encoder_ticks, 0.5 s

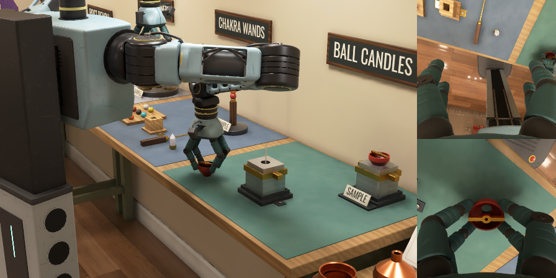R joints 89 55 -113 134 -107 74 152, 324 -165 42, 0 0 -100, -32 95 0, 32, tips 19 -24 131, 19 24 131, -19 24 131, -19 -24 131. L joints 113 40 -87 113 -67 99 -15, 385 110 295, 0 0 -100, 0 -100 0, 112, tips 19 66 131, 19 -66 131, -19 -66 131, -19 66 131. Torso joints 702. Camera -776 -1222 643, 68 65 -33, 69 -73 -1
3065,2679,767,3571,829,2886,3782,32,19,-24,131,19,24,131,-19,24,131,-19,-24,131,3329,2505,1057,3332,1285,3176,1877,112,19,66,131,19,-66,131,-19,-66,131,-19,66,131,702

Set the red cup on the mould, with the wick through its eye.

3203,2982,887,3604,1030,3052,3823,17,18,-19,130,19,15,129,-19,15,129,-19,-15,129,3329,2505,1057,3332,1285,3176,1877,112,19,66,131,19,-66,131,-19,-66,131,-19,66,131,702
